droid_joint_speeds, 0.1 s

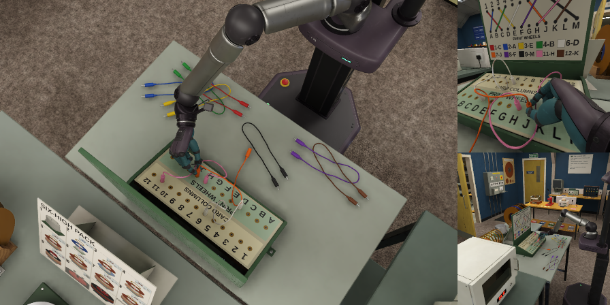R joints 25 78 -7 72 109 68 -106, 671 -98 901, 29 71 -64, 91 0 40, 0, tips 18 37 124, 16 57 125, 7 45 62, -10 43 56, -22 42 51. Torso joints 791. Base. Camera 908 222 2192, -25 -20 -95, -61 80 -1

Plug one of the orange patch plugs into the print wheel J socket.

[0.07, 0.15, 0.08, -0.11, 0.10, 0.12, -0.26, 1.00, 0.000, 0.000, 0.000, 0.000, 0.000, 0.000, 0.000, 0.000, 0.000, 0.000, 0.000, 0.000, 0.000, 0.000, 0.000, 0.000, 0.000, 0.000, 0.00]
